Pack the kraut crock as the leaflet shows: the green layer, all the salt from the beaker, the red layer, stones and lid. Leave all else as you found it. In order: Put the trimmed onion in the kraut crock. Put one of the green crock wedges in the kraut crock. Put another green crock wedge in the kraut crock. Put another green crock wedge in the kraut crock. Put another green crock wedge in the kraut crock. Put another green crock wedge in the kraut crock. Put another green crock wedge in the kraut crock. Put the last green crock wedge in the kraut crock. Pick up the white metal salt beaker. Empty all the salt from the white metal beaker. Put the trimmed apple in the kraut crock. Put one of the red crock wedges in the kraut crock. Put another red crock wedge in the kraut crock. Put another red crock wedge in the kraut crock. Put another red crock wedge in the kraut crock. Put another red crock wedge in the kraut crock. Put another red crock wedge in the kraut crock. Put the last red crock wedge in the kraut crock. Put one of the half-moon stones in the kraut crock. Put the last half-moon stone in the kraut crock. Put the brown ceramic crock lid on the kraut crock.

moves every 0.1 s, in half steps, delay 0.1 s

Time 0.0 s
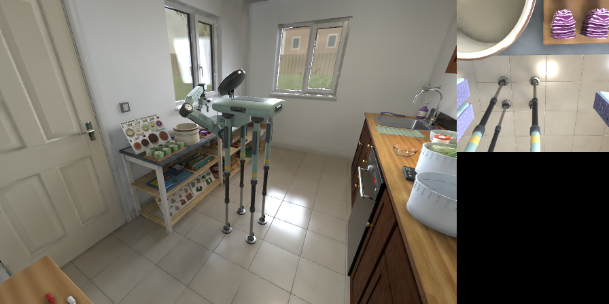C524 R440607711500600500552500586120e416583632

hold
R500494500
R500482500e500482500
R500466500e500464500
R500452500e500454500
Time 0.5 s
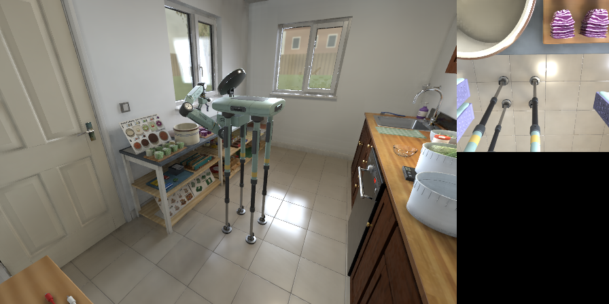C524 R440603711500600500552500586120e416579632

R500448500e501454503
R500452500e501456503
R500458500e500458500
R500464500e499460497
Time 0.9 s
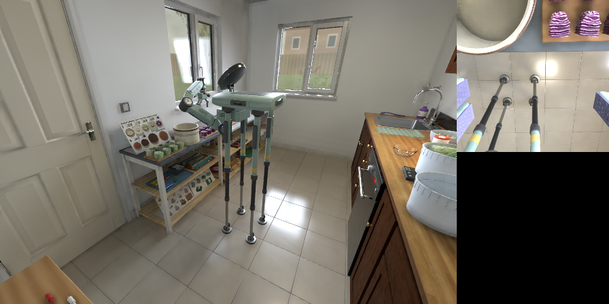C524 R440592711500600500552500586120e416569632

R500478500e497470497
hold
hold
hold
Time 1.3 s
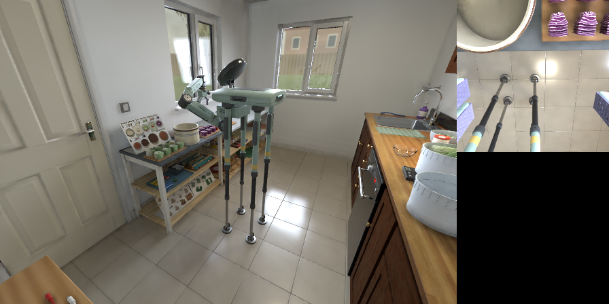C524 R440590711500600500552500586120e416565632

hold
hold
R484512491500484500460
R463528478500466500460
R441544465500446500460
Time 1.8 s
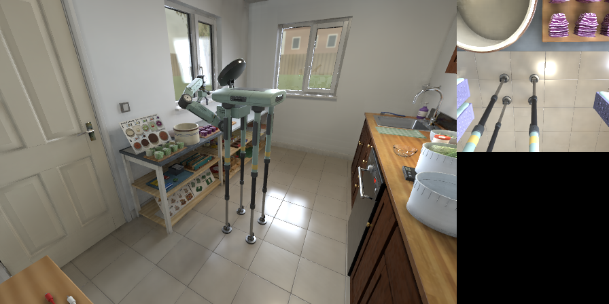C524 R438591710500600500544500590119e416566628

R425556456500428500460e514510424
R414562452500418500464e512520423
R413564449500416500500e501540435
R410566450500416500500
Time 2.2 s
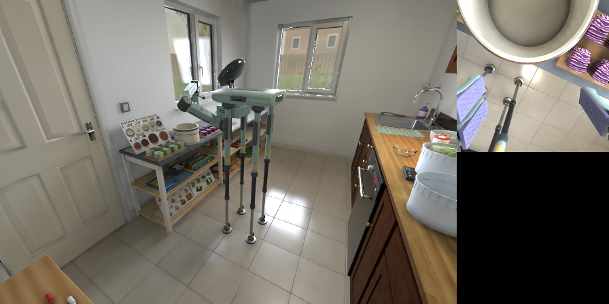C524 R421604700500600500492500600088e417572612

R412566451499418502500
R413564449499416502500
R412566446499414502500e510526454
R409566447499416502500e498542462
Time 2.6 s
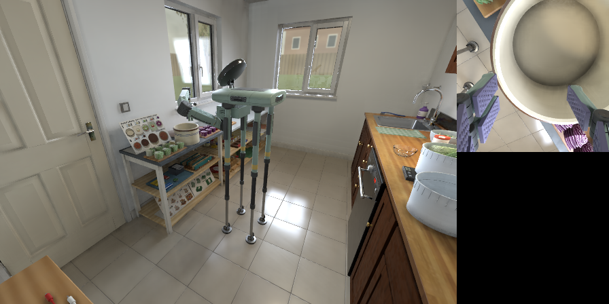C524 R403618689501600500435501576074e420576602

R410568450499416502500
R410566450499416502500
R412564451501416503500
R412564451501418503500
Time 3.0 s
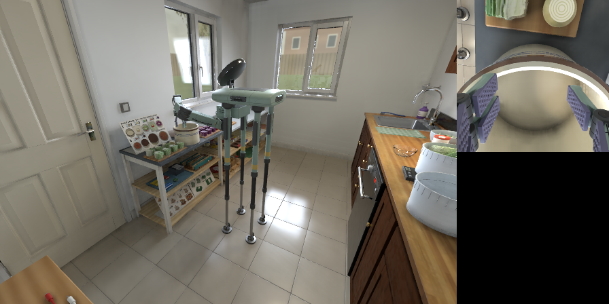C524 R383632678501600500403501523074e420582597

R415568450499422502500
R422578457498442506500
R493508501500500500500 B500500500
R487510499500498504505
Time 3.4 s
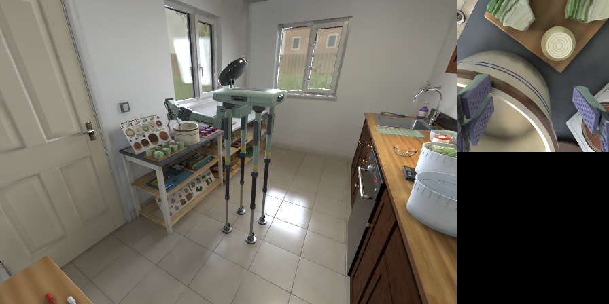C524 R376634674508600501401508488079e419583598

hold
hold
hold
R501504503
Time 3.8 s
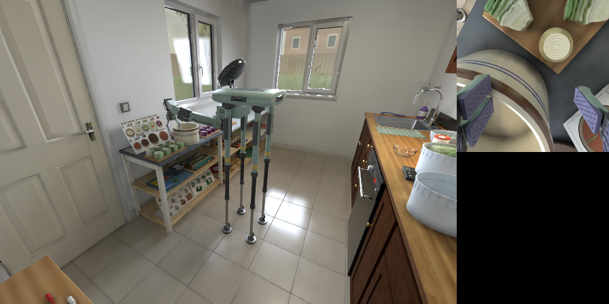C524 R375635673507600501401508487089e420583597

R501502503
R501500503
R500498504
R500500504499502502508
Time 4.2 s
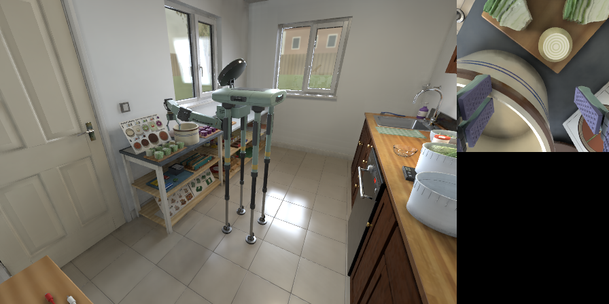C524 R375635673506600501401506487089e420582597

hold
hold
hold
R502492501
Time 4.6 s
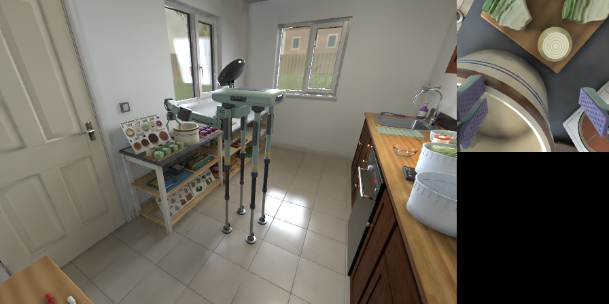C524 R375635674506600501401506487097e420582597

R502480501
R500468500
R500460500
R502468501
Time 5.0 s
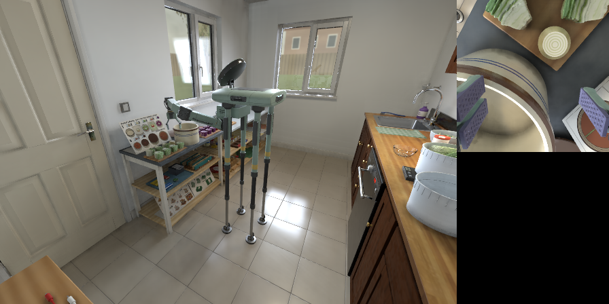C524 R375630674506600501401506488097e421580598

R500484500
R500498500
hold
hold
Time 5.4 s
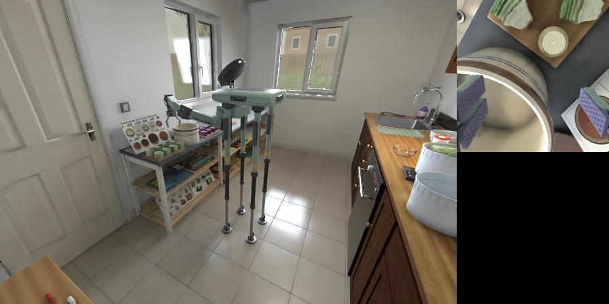C524 R375627674506600501401506488097e421579599

R497500497500486500477
R494500493500468500500
R493500491499448502500e500510489
R490500487499432502500e503508486
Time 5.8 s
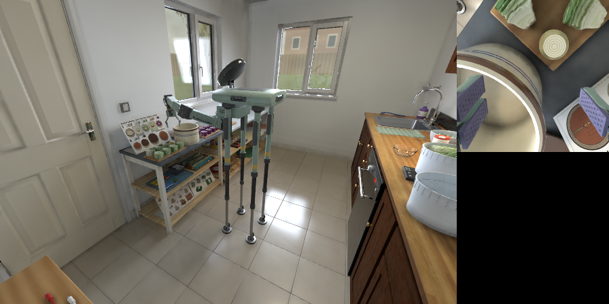C524 R374627673505600502406505466097e421579598

R489500485499422502500e508502486
R489500485499420502500e507504488
R489502485499420502500e506502490
R487502484497420501500e502512490
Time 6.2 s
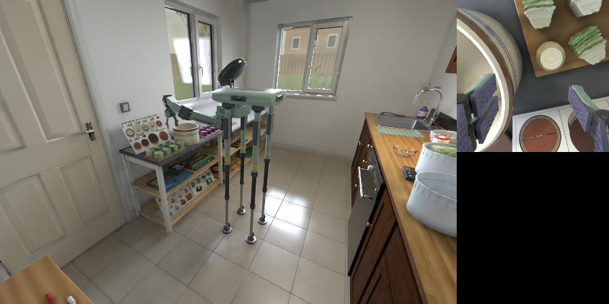C524 R372627669502600503441504419074e423579595

R489502485497420501500e504506491
R489504485497420501500e509490495
R489504485497420501500e504498495
R489506485498420499500e500508496
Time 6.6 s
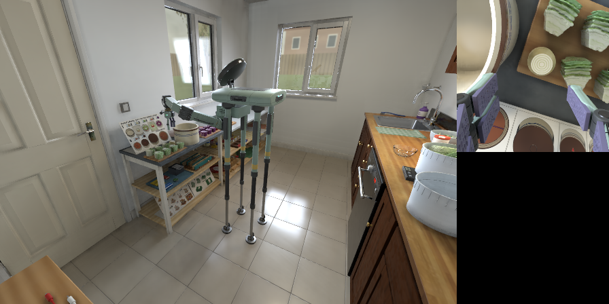C524 R369627666499600502498502400074e424580594

R489508485498418499500e503498497
R491508485498418499500e502502496
R493508486498420499500e497512497
R491518485498424499500e500508496
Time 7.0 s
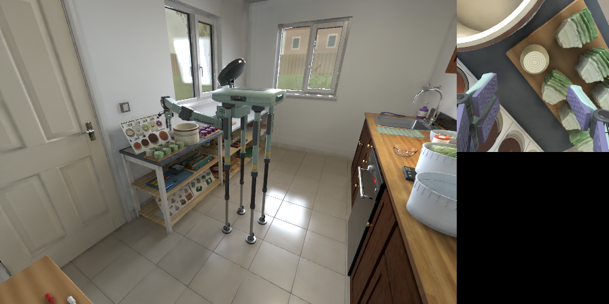C524 R367629663499600500555501417074e424581593

R484546481500450500500
R483570478500478500500
R487570484
R496552494
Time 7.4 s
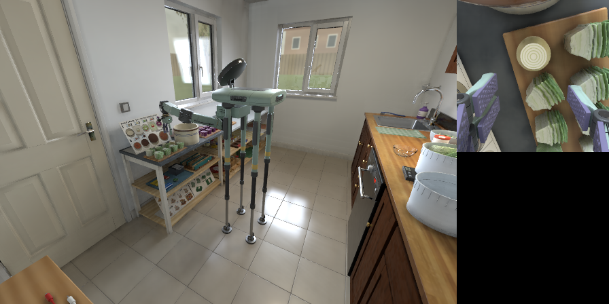C524 R364642659500600500573500432074e423586590

R501526498
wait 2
R500500500
R501502503
R507516509
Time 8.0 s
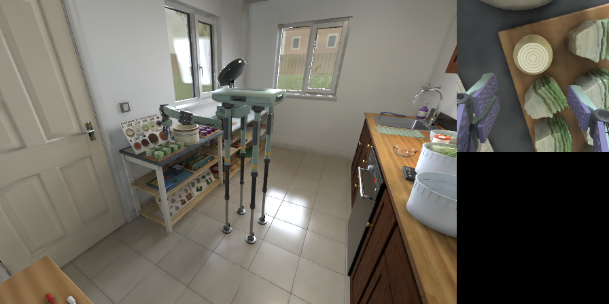C524 R364645659500600500573500432074e423587590

R515530517
R519544521
R521554524
R513554516
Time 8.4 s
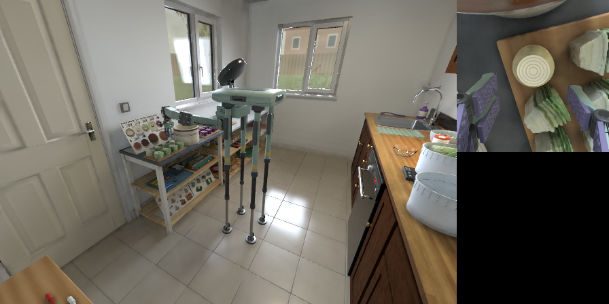C524 R367652662500600500573500432074e422590590

R506554507
R502546501
R500538500
R500522500
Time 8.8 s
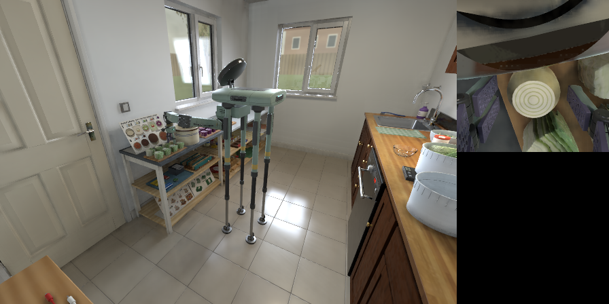C524 R369663664500600500573500432074e420595590

hold
hold
hold
R500500500500500500469
hold
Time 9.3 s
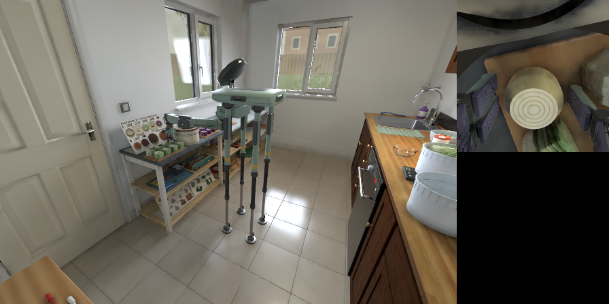C524 R369665664500600500573500432074e420595590

hold
hold
hold
hold
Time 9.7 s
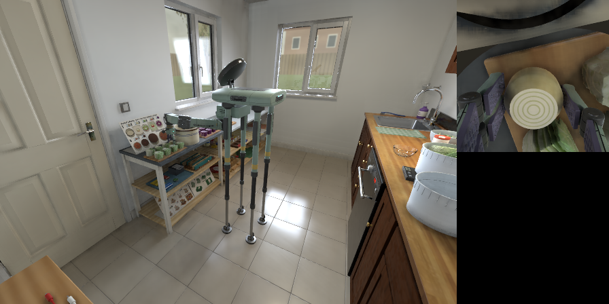C524 R369665664500600500573500432057e420595590

hold
hold
R500488500
R500468500
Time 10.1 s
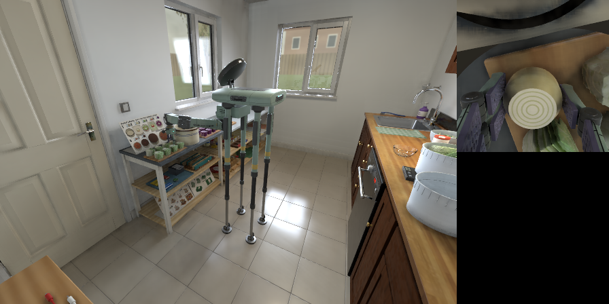C524 R369665664500600500573500432057e420595590

R500440500
R500414500
R500394500
R502388501e510454513
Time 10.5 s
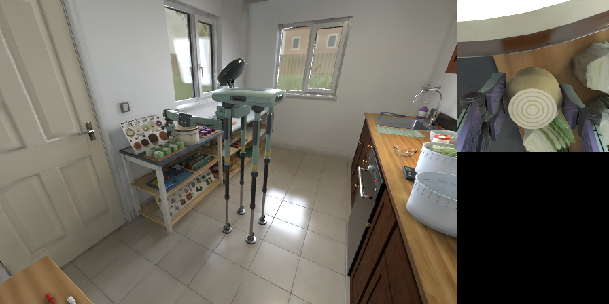C524 R369650664499600500573501432057e423586591

R505388509e508456516
R508388516e505452524
R522408537e498460532
R542446567e478492537
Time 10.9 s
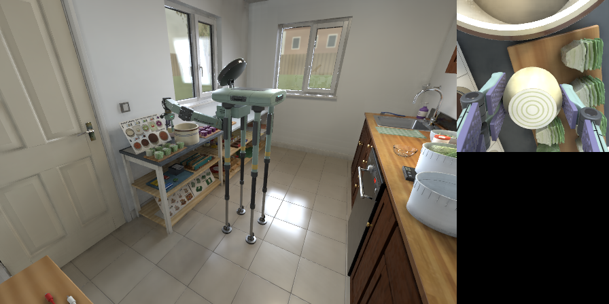C524 R370626666499600500573501432056e424577595

R553476587500498500500e469504544
R554496589
R547502575
R535502558501500498500
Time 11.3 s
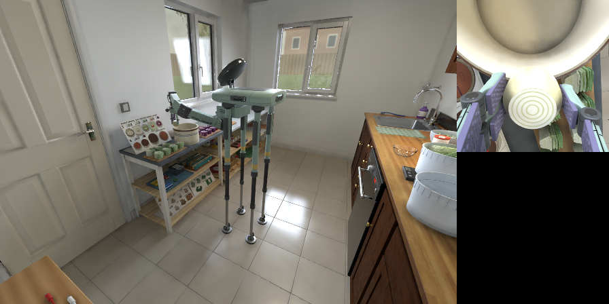C524 R381621684499600500574500432056e419576604

R519502532
R508500512
hold
hold
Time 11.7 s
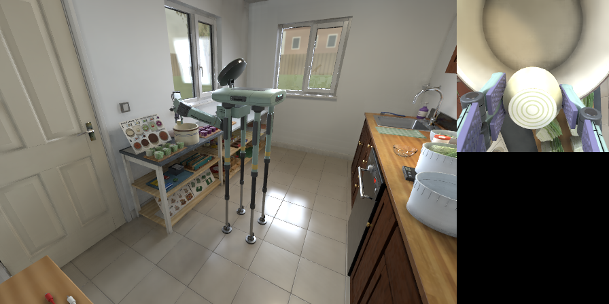C524 R385622690500600500574500433056e418576607

hold
R510512513
R522528526e480526511
R534548542e468546519
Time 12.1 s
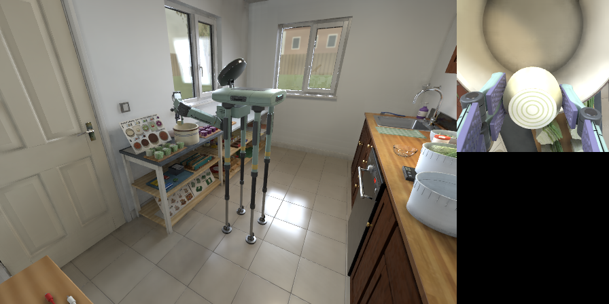C524 R387624693500600500574500432056e416578608

R542564550e472536525
R540584545e477532523
R528596533e479538515
R515606517e481546505
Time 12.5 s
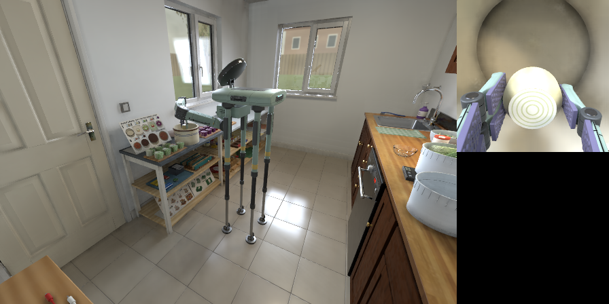C524 R395642702500600499574500432056e410586613

R504600506e486544498
R502582501e490538498
R500558500e494526500
R501544498e495524496
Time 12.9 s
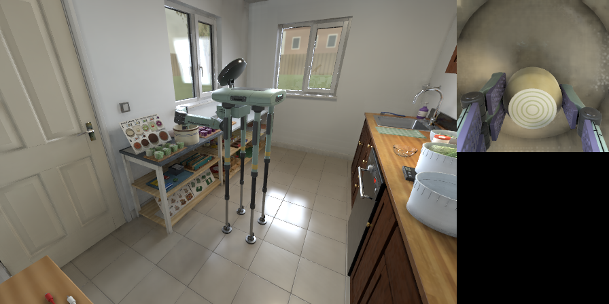C524 R396660703500600500574500433056e408594613

R501534498e496518498
R500520500
hold
hold
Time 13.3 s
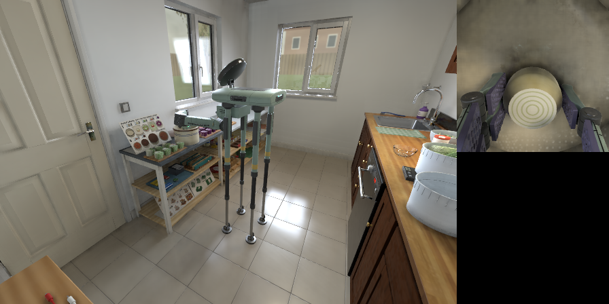C524 R396665703500600500574500432056e407597613

hold
R498500499500500500512
hold
hold
hold
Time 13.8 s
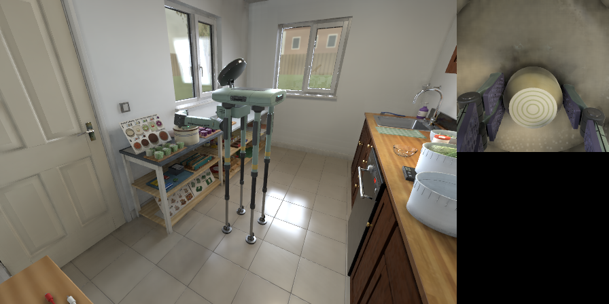C524 R396665703500600500574500432068e407597613

R500488500
R500468500
R500440500
R502414501
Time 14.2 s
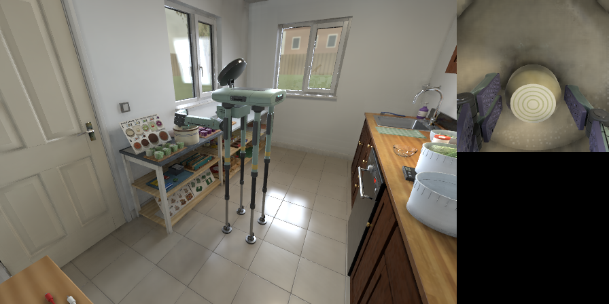C524 R396660703500600500574500432069e408593613

R501394498
R500384500
R496388488500508500500e517460496
R491402464498520499500
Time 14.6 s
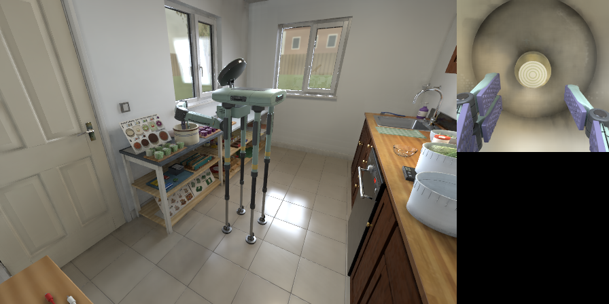C524 R396637702500600500573501432069e412583613

R483432430498542499500
R477472404500564500500
R470496384500580500500
R469504381498584499500e542530414
